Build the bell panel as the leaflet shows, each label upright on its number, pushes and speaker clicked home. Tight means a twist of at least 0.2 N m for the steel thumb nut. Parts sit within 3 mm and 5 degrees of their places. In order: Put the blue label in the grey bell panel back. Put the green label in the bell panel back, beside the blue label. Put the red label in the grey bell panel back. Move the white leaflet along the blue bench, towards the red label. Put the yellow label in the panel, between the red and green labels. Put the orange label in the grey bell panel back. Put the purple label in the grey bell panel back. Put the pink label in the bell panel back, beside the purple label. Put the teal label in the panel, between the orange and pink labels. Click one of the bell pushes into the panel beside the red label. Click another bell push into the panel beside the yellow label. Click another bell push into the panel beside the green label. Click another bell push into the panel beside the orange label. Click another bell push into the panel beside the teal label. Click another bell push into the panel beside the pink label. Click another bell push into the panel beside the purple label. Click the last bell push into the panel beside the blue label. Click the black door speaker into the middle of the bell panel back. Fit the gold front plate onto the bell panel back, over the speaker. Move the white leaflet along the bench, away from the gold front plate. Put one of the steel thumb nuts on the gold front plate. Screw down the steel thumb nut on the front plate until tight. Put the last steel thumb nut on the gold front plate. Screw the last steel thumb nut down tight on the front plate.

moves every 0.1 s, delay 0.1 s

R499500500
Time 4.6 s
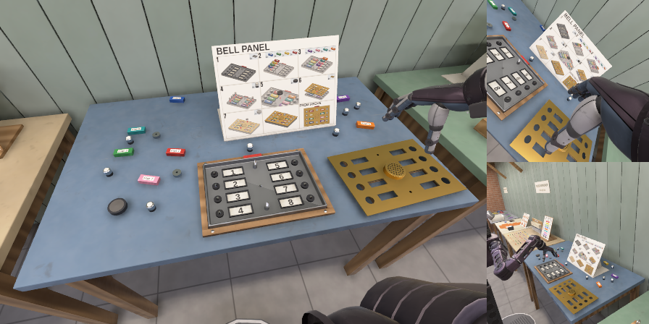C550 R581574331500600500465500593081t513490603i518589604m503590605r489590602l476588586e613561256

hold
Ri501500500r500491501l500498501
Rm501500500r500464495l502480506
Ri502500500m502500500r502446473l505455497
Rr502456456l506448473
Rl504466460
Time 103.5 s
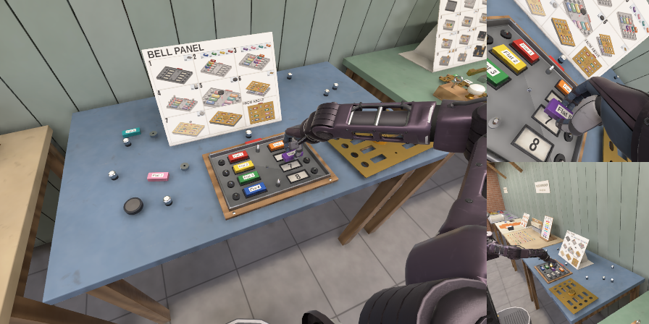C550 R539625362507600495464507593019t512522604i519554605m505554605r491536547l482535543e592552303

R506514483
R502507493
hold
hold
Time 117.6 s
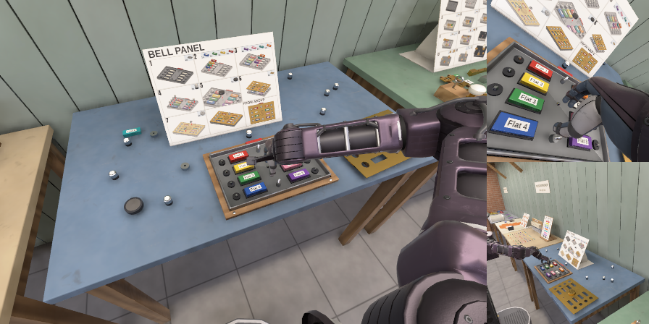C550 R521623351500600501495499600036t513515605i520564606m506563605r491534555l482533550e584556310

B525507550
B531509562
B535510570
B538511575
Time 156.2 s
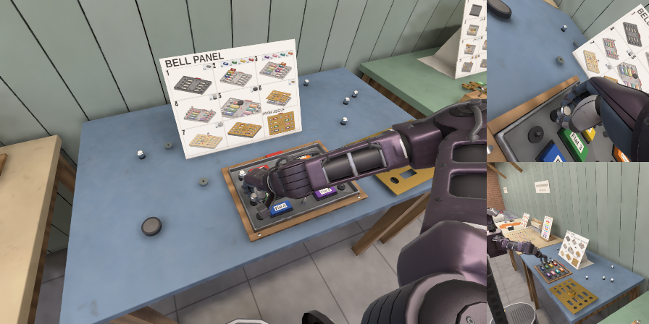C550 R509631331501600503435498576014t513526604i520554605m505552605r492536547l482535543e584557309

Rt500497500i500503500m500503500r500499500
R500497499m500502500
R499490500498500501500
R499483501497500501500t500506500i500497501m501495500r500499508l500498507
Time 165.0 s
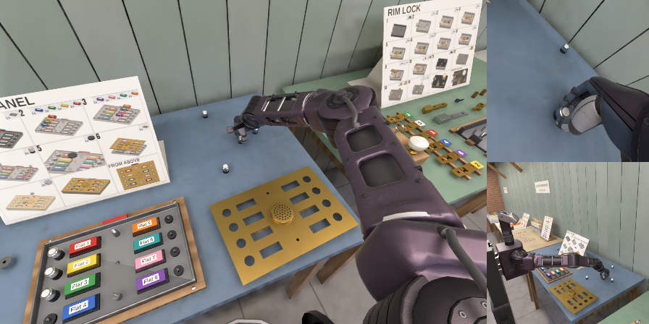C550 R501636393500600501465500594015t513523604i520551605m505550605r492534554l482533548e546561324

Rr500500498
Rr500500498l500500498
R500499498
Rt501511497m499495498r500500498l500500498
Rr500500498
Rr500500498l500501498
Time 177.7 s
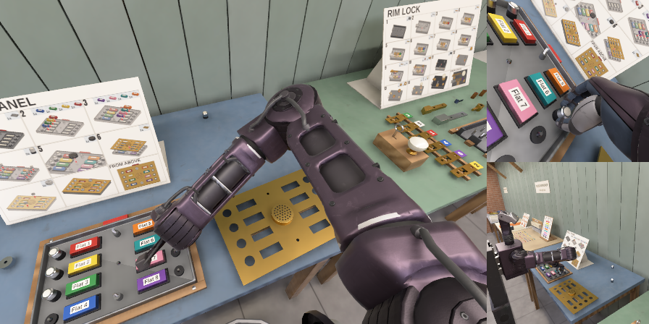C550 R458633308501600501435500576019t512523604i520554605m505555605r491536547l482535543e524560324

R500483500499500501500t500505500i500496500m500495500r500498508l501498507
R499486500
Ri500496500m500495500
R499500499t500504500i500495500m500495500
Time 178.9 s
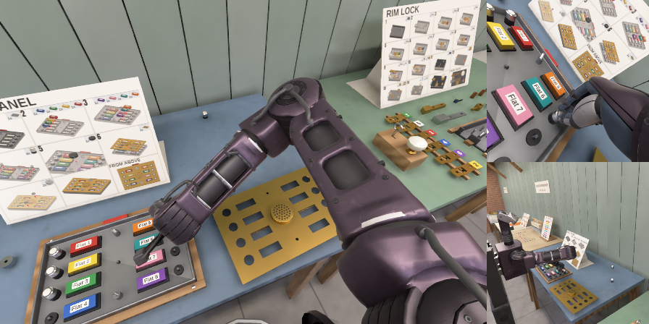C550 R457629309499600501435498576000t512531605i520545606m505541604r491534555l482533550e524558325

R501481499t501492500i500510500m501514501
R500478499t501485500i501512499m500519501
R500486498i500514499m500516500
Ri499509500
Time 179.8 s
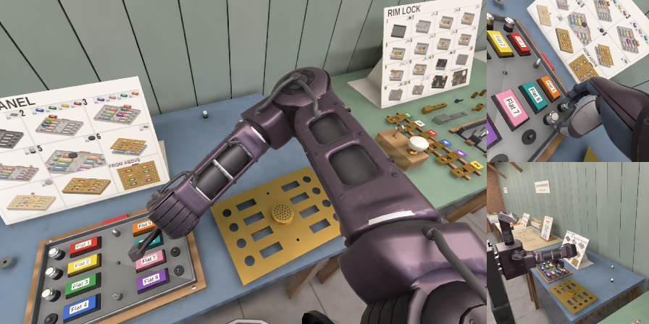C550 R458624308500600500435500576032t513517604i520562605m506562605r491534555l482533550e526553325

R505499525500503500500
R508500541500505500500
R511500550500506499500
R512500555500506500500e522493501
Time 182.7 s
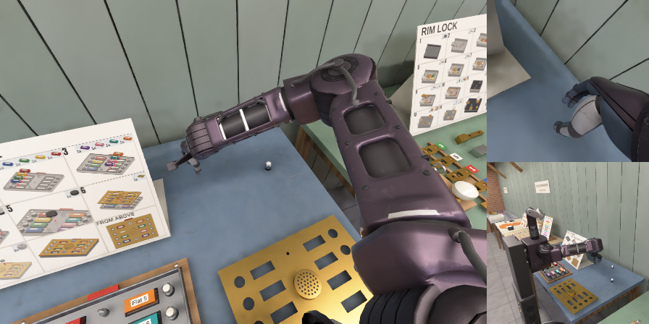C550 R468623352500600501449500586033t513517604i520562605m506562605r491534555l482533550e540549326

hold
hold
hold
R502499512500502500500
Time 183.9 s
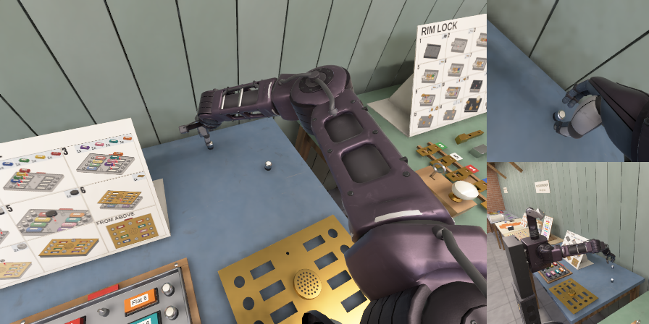C550 R473625383500600499462501593033t513517604i520562605m506562605r491534555l482533550e533554325

hold
R499500500
hold
hold
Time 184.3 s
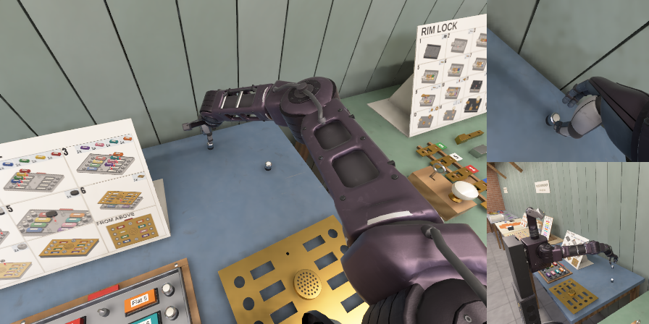C550 R474628387500600500465500594033t513517604i520562605m506562605r491534555l482533550e530558325

hold
R501506498
R502513498t500504500i500495500m500495500
R502520498
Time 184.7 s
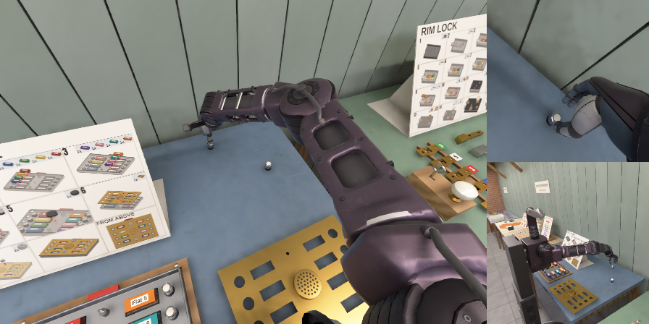C550 R474629387500600500465500594033t513517604i520562605m506562605r491534555l482533550e530558325

R501520499i500495500
R500515498t500503500i500495500m500495500
Ri500495500m500495500
Rt500503500i500495500m500495500
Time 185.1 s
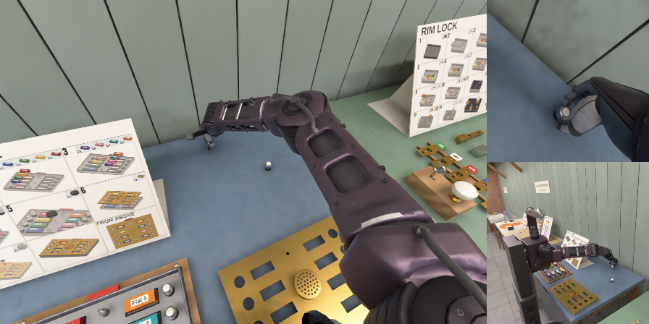C550 R474636387500600500465500594022t513521604i520555605m506556605r491534555l482533550e529563324

Ri500495500m500495500
Rt499503500i500495500m500495500
Rt500499500i500499500m500499500
Rt500506499i500498499m500499499
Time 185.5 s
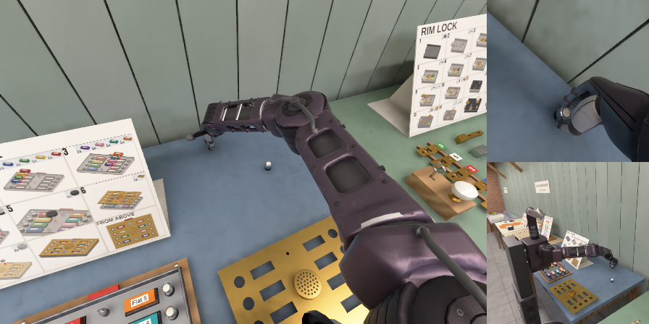C550 R474636387500600500465500594017t513522604i520551606m506551606r491534555l482533550e529563324

Rt501512497i499496498m499497498r500500498l500500498
Rt501515496i499494498m499494497
Rr500500497
Rt501513496i499492497m500493497l501500498
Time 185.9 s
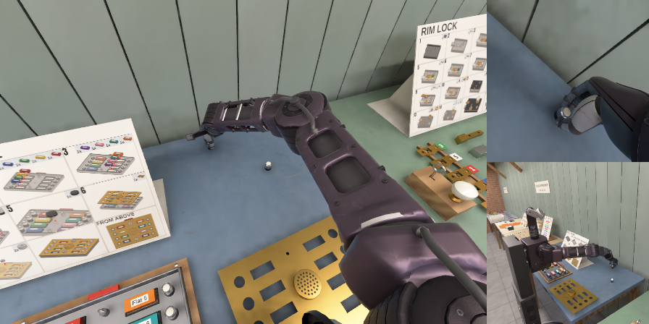C550 R474636387500600500465500594014t513524604i520551605m505551605r491534553l482533548e529563324

R499492499r500500498
R499478499r500500498l501500498
R499468499i498493498r500500498l500500498e507477503
R500467498
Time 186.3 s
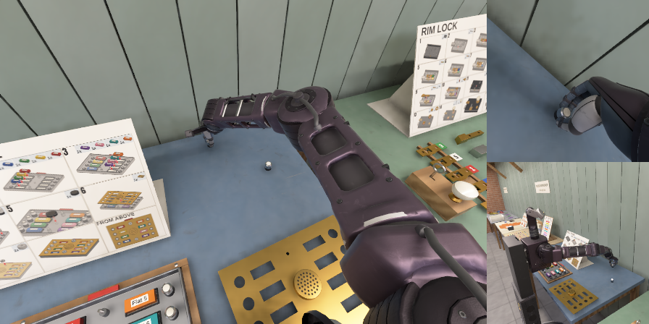C550 R475632387500600500465500594014t513524604i520550605m505551605r491534551l483533546e530561324

R500476498r500501498l500500498
R500487499
R499495499
Rr500501498l500501499
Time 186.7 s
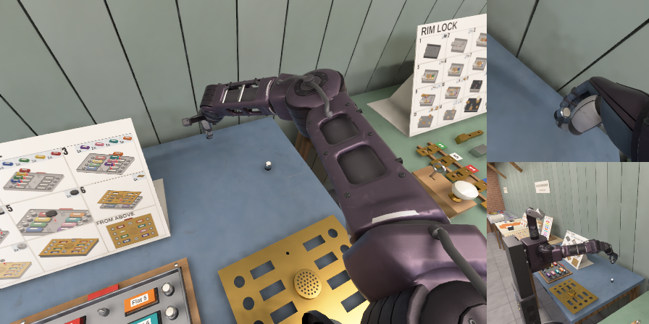C550 R475624387500600500465500594014t513524604i520551605m505551605r492534549l482533544e532554325

hold
hold
hold
B498498502
B491493506
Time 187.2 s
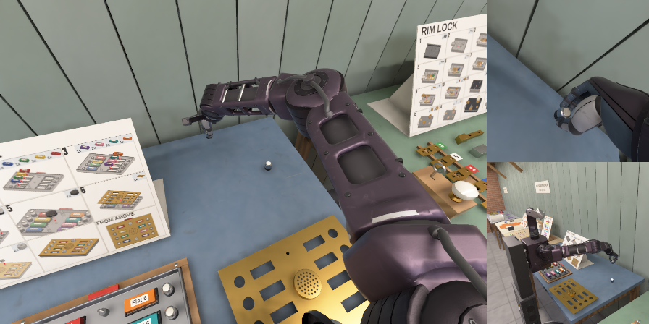C550 R474623387500600500465500594014t513524604i520551605m505551605r492535547l482534543e532554325

B481485513
R502498497 B470477520
B462470527
B455464532
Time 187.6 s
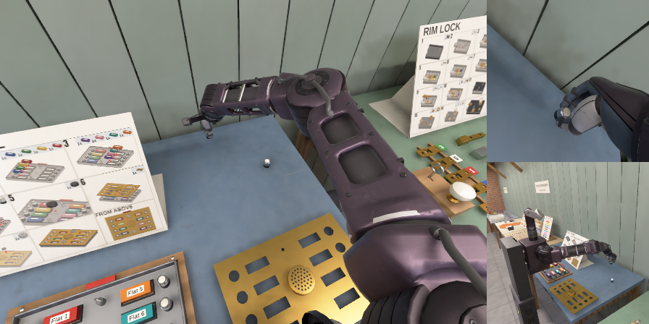C550 R475624386501600500465500594014t513524604i520551605m505551605r492535547l482534543e533554324

B451460535
B447458537
B447457538
B449458537
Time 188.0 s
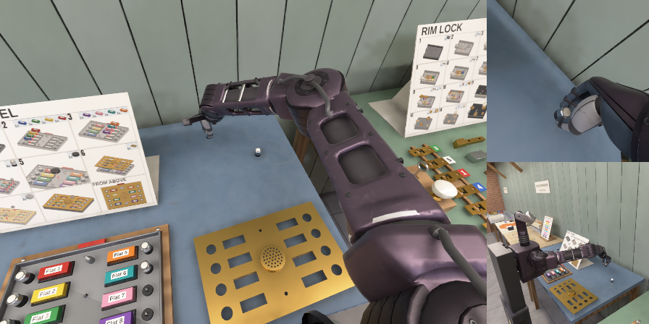C550 R475624387500600500465500594014t513524604i520551605m505551605r492535547l482534543e532554325

B453462534
B458467529
B465473524
B474480518
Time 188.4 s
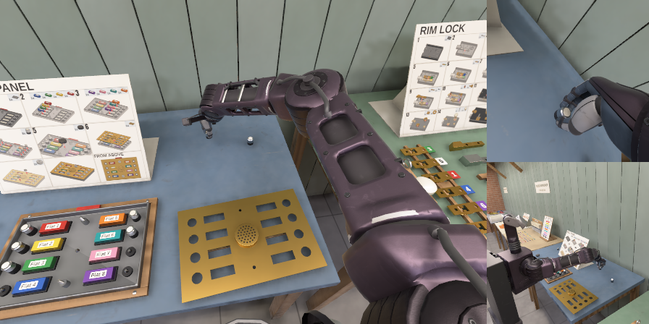C550 R474623387500600500465500594014t513524604i520551605m505551605r492535547l482534543e531555326

B485489511
hold
hold
hold
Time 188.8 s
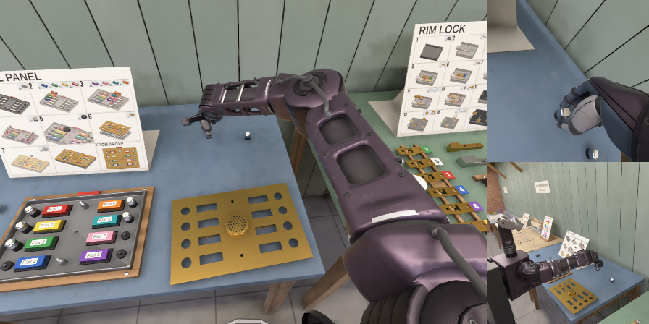C550 R474623387500600500465500594014t513524604i520551605m505551605r492535547l482534543e531554326

hold
hold
hold
hold
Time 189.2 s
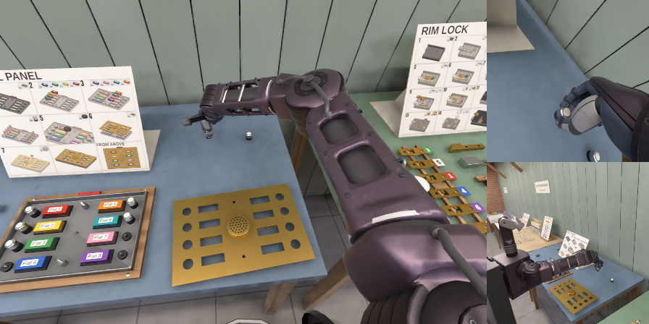C550 R474624387500600500465500594014t513524604i520551605m505551605r492535547l482534543e532554325

hold
R491500483
R482501467500499500500
R473501452500498500500
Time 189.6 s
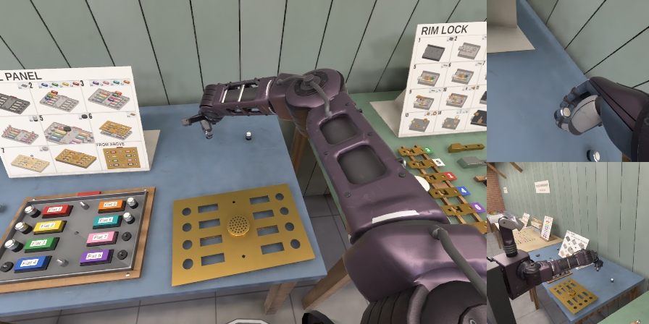C550 R474624385500600500465500594014t513524604i520551605m505551605r492535547l482534543e532554325

R469502446
R468502443500498500500e487494499
R468502443e483495498
R468502443500498500500e479497497
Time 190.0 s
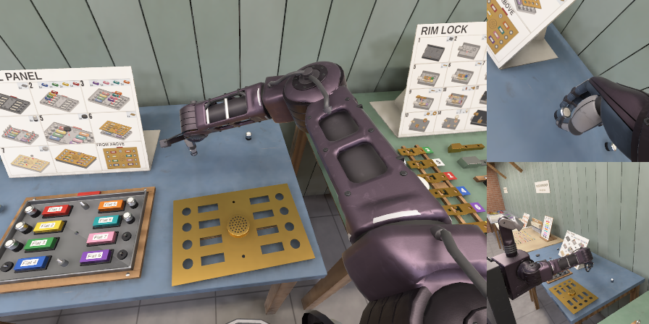C550 R463625366500600500463500593014t513524604i520551605m505551605r492535547l482534543e530551325

R468503443e475501496
R467502443499498500500e475507496
R468502443499498500500
R468503443
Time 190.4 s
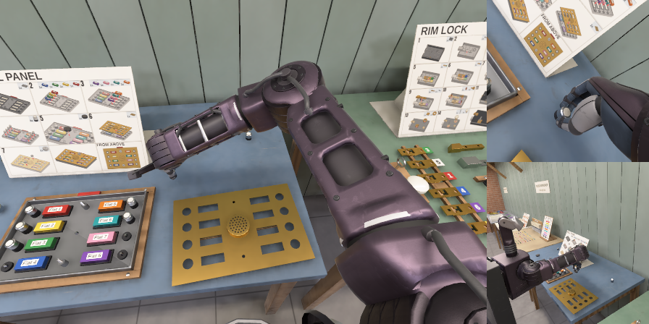C550 R451626345500600501461499592014t513524604i520551605m505551605r492535547l482534543e521552324

R468503442500498500500
R468503442500498500500
R469502444500498500500
R471502449500498499500e467517483
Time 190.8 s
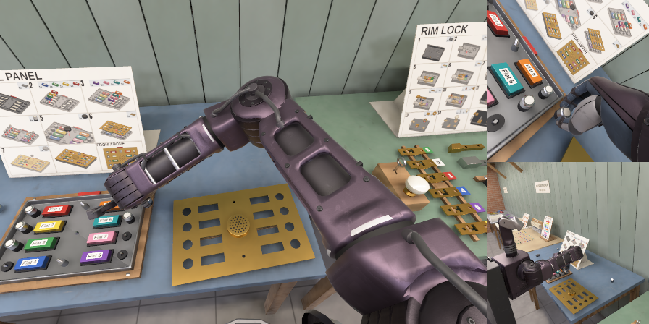C550 R439627324500600500459500591014t513524604i520551605m505551605r492535547l482534543e509555320

R476502458e476523485
R486501474500499500500e486519490
Re496511496
hold
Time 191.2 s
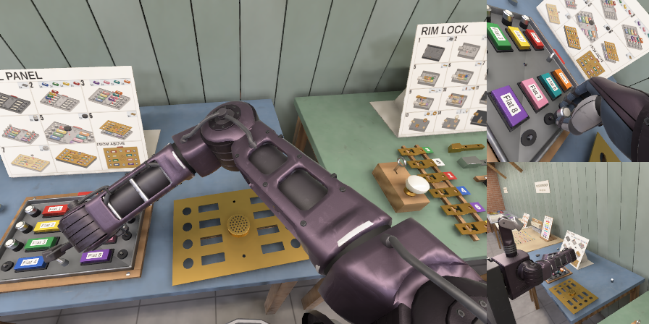C550 R430627308501600500457500590014t513524604i520551605m505551605r492535547l482534543e499562315

R501500500
hold
R500503499
R500508498501500501500
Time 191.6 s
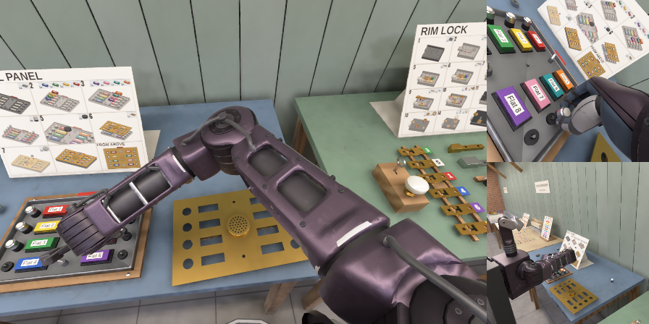C550 R429627308500600500457500590014t513524604i520551605m505551605r492535547l482534543e499563314

R500512498501500502500e503514499
R500514498e503518498
R500511500t501507499i499496499m500497499e502515498
R500507500t500501500i500499500m500499500
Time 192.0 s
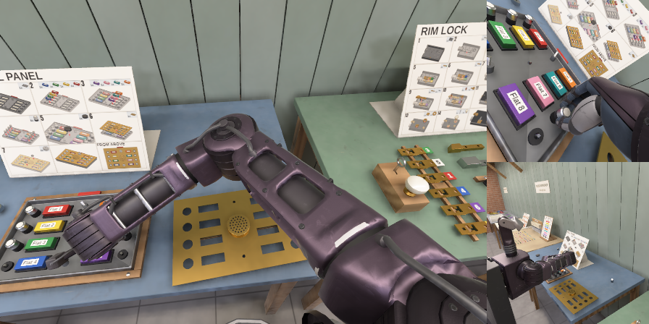C550 R429631308498600501457499590014t513524604i520551605m505551605r492535547l482534543e499568314

R500502499t500498500i500502500m500502500
Rt500498500i500503500m500503500
R500494499500500499500
R500486499499500498500e498486502
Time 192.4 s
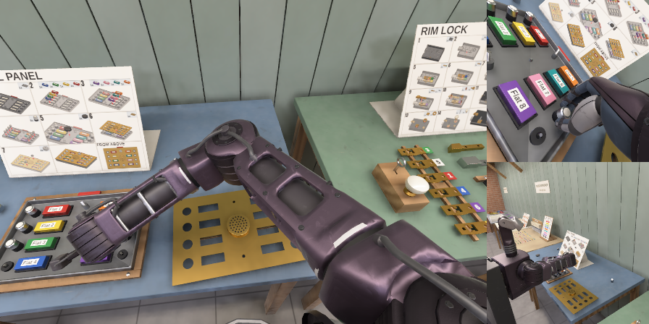C550 R429633308498600501457498590018t513522604i520553606m505553605r492535547l482534543e500569314

R500483499t500506500i500494500m500495500r500499508l501499507e497483502
R500490499m500495500e499487502
Ri500494500m500495500r500499507
R500501500t500504500i500493499m500495500
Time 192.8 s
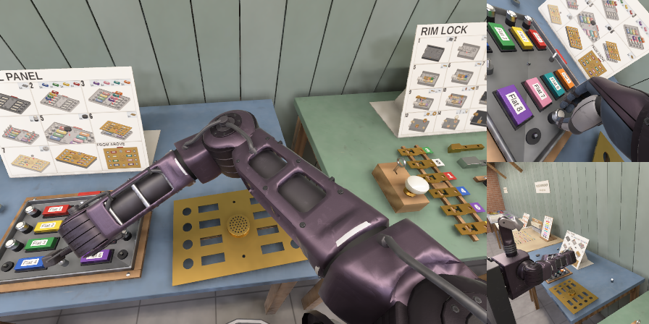C550 R429628308500600500457500590012t513525604i520550606m505551605r492534553l482533548e499565314

Rt500504500i500494499m500495500
R500502499t500504500i500495500m500495500
R500505499t500504500m500495500
R500512499t500504500e502515498
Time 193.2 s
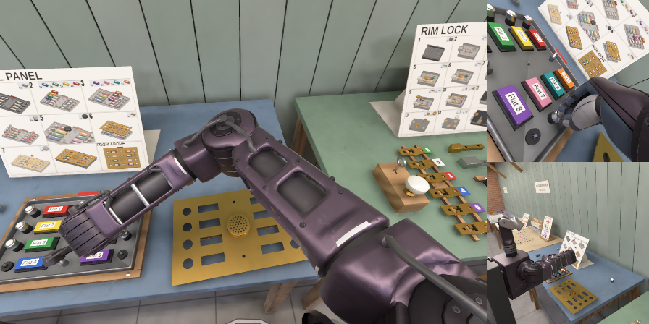C550 R429629308500600500457500590001t513530604i520543605m505545605r492534556l482533550e499565314

R501515499t500504500e502519497
R501515499t500505498i500498499m500499499r500500499l500500499
R501505499t500503499i500499500m500501500e499498500
R500488499t500496499i501508501m500509501e498479503
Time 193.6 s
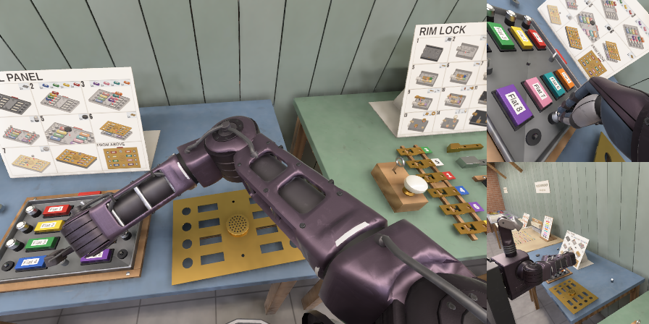C550 R429630309499600501457499590000t513531605i520541605m505541604r492534555l482533550e499568315

R500480498t500488500i501515501m500518501e497473503
R500480499t500485500i501518500m500518500r500500501l500500501e498479502
R501492498i500515499
R500498499t500494500i499508499m500506500
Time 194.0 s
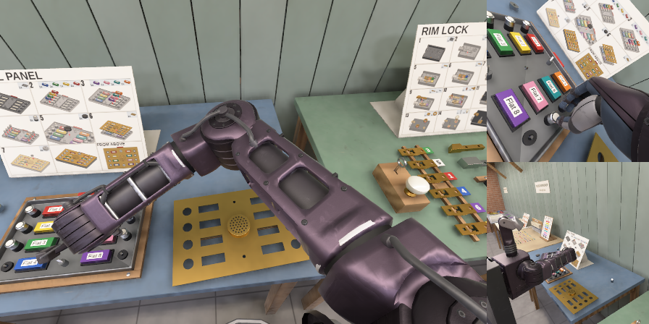C550 R430624308500600500457500590020t513523604i521554606m505556605r492534555l482533550e499560315

hold
hold
R509499510500501500500
R519499522500503500500e519492511
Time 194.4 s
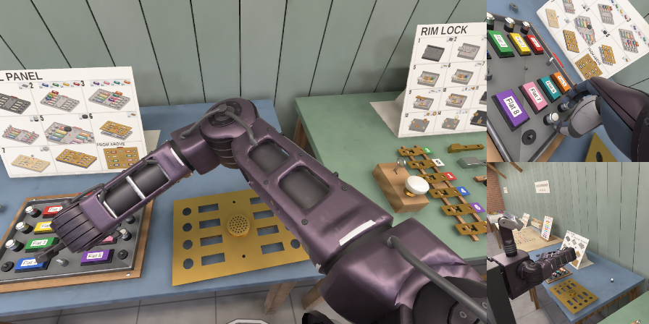C550 R429624308500600500457500590033t513517604i520562605m505562605r492534556l482533550e499560315

R530499535500504500500e530489516
R536500542500505500500e536488517
R540500547500505500500
R541500547500505500500
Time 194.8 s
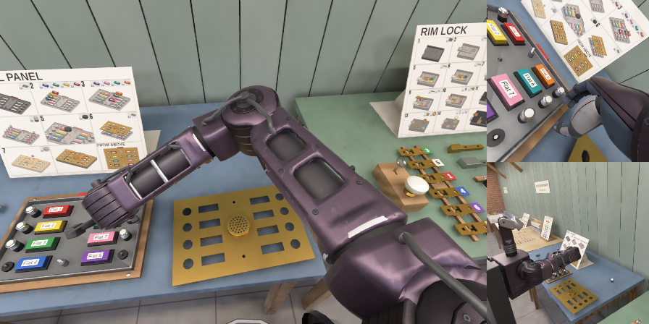C550 R439624319500600500461500592033t513517604i520562605m505562605r492534556l482533550e509557320

R541499547500505500500
R540499547500505500500e542493509
R540499547500506500500
R540499547500506499500
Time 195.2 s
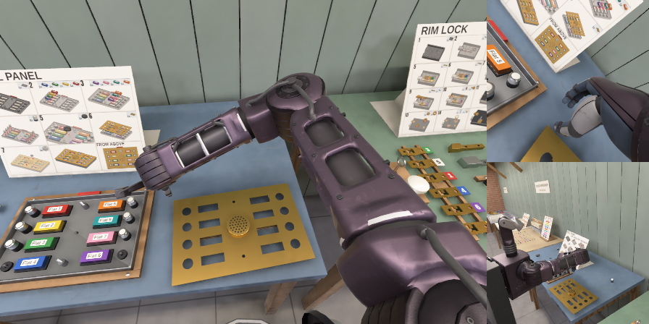C550 R455623337500600500467500594033t513517604i520562605m505562605r492534556l482533550e526554325

R540499547501506499500
R540500547501505500500e531496501
R540500546500505500500
R540499547500505500500
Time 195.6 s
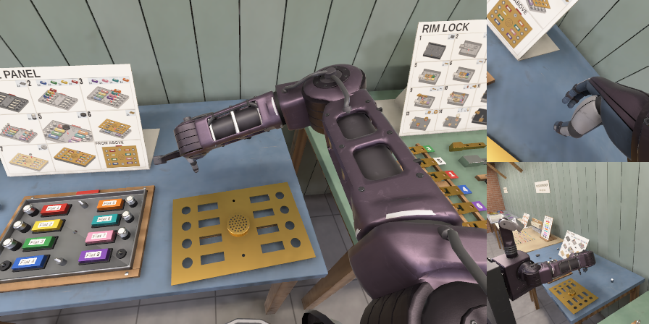C550 R470622355500600500474500597033t513517604i520562605m505562605r492534556l482533550e539553325

R539500546501505500500
R539499546501505500500
R540499547501506500500e514502498
R539499547500506500500e507502499
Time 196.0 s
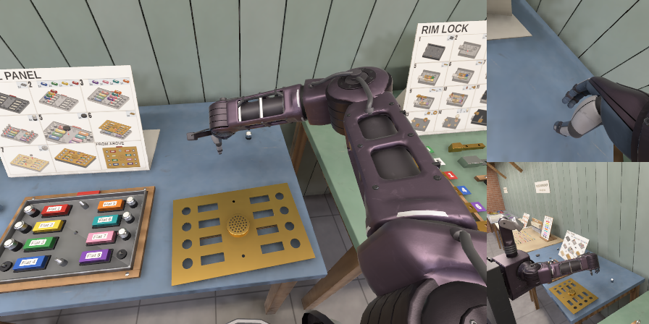C550 R486623374500600500480500598033t513517604i520562605m505562605r492534556l482533550e548553325

R539500546501505500500e502503500
R538503544501505500500e499509500
R531509536501504500500
R521514524500503500500
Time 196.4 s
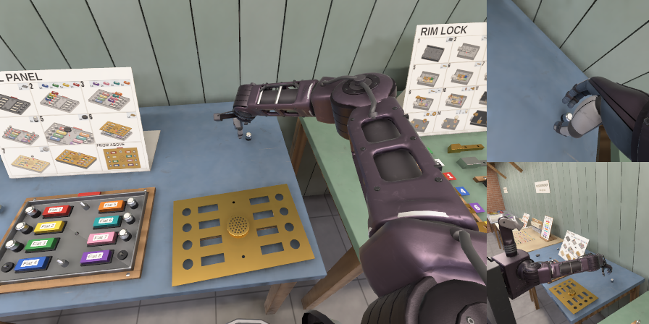C550 R501625392500600500487500599033t513517604i520562605m505562605r492534556l482533550e550556324

R510510512
R503504504501501499500
hold
hold
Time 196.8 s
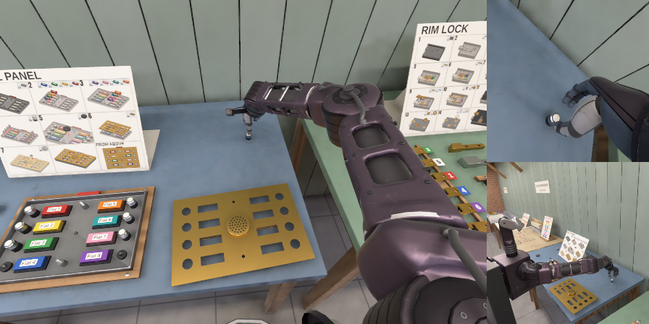C550 R507628398500600499490501600033t513517604i520562605m505562605r492534556l482533550e547560324

hold
R500506497
R501512496t500506500i500495500m500495500
R501519496
